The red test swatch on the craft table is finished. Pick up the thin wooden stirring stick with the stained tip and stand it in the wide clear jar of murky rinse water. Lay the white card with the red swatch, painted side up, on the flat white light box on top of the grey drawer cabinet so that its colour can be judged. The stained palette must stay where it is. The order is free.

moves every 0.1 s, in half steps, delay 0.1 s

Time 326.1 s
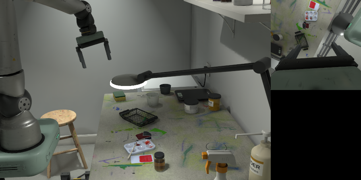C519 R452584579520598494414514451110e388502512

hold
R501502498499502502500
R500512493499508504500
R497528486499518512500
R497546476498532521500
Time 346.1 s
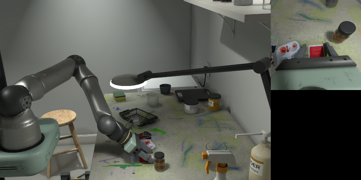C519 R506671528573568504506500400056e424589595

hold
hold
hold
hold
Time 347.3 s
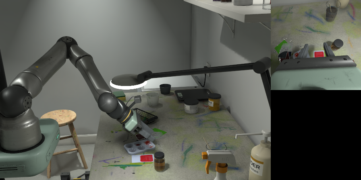C519 R509644533573568505506501400053e415562591

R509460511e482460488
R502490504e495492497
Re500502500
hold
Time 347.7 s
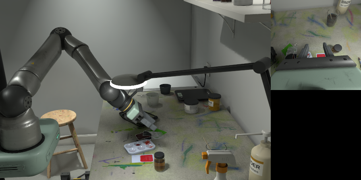C519 R510639534573568505506501400050e412556590

R498502499500500500503
R495514497
R491530492500500500507
R486552485
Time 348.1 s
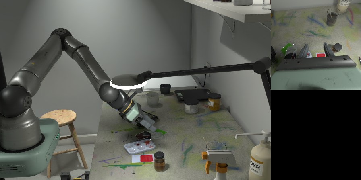C519 R509642533573568505506501400060e414559591

R478568483500500500507e522570520
R476572481e524580519
R478568480500500500503e521576515
R481554485
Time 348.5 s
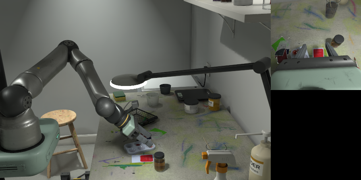C519 R504658529573568505506501400070e419576594

R487536491
R495518494
hold
hold
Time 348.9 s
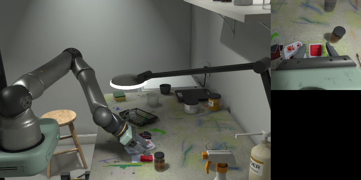C519 R502663528573568505506501400070e420581595

hold
hold
R509510504500500500497
R520520506500502500500
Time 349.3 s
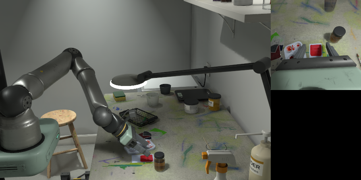C519 R503663528573568505506501400069e421581595

R523532506500504500497
R518540502
R510532500e505534503
R502520501
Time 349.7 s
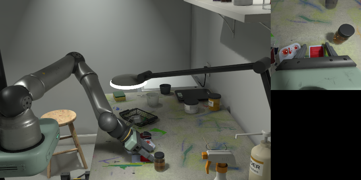C519 R507671529573568503504501400066e423587595

R499508502
R500506500
hold
hold
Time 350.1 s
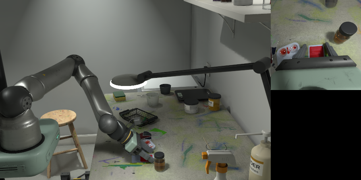C519 R507671529573568503504500400066e423589595

R500506500501500503488
hold
hold
hold
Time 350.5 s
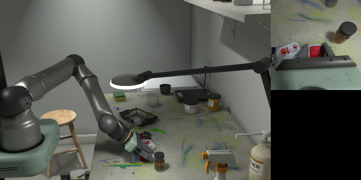C519 R507671529573568503504500400055e423588595

hold
hold
R502496501
R502486501
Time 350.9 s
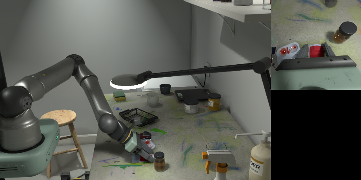C519 R507671529573569503504500400055e423588595

R500476500500500500497
R498474499500500500496
R500484500500500500509
hold
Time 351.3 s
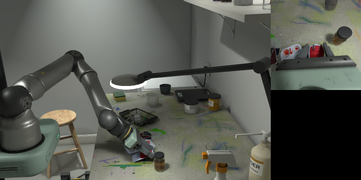C519 R507666529573569503504500400054e422583594

hold
R500500500
hold
R500490500
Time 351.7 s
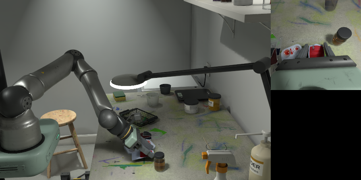C519 R507666529573569503504500400054e422583594

R500480500
R500476500
R500476500
R500484500
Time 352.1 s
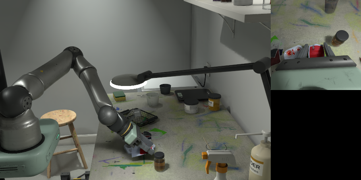C519 R507661529573568503504500400054e421577594

hold
hold
R500484500
R502462501e489466495
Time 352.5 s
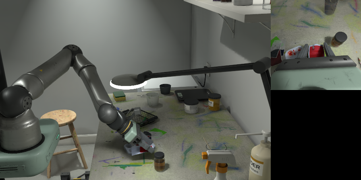C519 R507659529573569503504500400054e421575593

R506438509e477442491
R513422521e467420485
R518418527e463412480
R518422530e461416476
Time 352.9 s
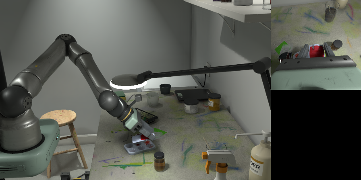C519 R510643533573569503504500400054e414559590

R514440522e470440480
R510462514
R506482509
hold
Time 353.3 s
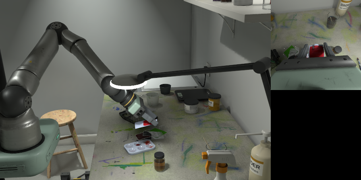C519 R512634536573569503504500400054e410549587

hold
hold
B500501500
B500505500
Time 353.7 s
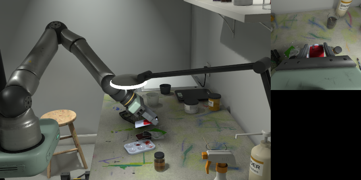C519 R512634537573569503504500400054e410549587

B500510500
B500516500
B500522500
B499527500
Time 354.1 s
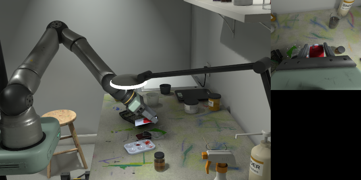C519 R512634543573569503504500400054e410549593

B499531500
B500536500
B500541499
B499545499
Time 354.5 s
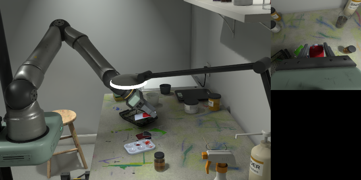C519 R511634559573569503504500400054e409549609

B499549500
B499553500
R502500501 B499557500
B499560500
